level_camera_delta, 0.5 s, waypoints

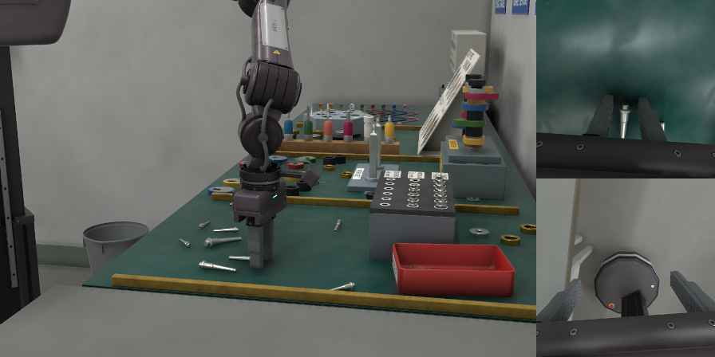R -489 307 808, 0 100 0, -99 0 -13, 110. L -15 393 1094, 0 100 0, -40 0 -92, 30. Base. Camera 1311, 0 23 97, 100 1 0

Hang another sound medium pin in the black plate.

R500500500 L501499500500499500470 B500500500
